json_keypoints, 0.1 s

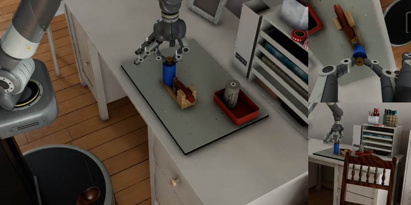R 600 -1 148, 0 0 -100, -94 35 0, 19, tips 0 -22 175, 30 119 162, 0 20 177, -30 116 164. Base. Camera 179 -978 1051, 23 64 -73, 93 -36 -2
{"arm": {"points": [600.4, -0.9, 268.4, 618.6, -7.5, 148.4, 582.0, 6.2, 148.5], "thumb": [0.0, -22.5, 174.8], "index": [30.3, 119.1, 161.7], "middle": [0.0, 19.9, 177.1], "ring": [-30.3, 116.1, 164.4]}, "base": [0.0, 0.0, 0.000]}

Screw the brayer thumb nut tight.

{"arm": {"points": [600.5, -0.8, 269.6, 610.2, -7.5, 149.6, 590.6, 6.5, 149.6], "thumb": [0.0, 7.5, 160.8], "index": [30.3, 111.1, 167.7], "middle": [0.0, -25.1, 151.2], "ring": [-30.3, 110.1, 168.4]}}
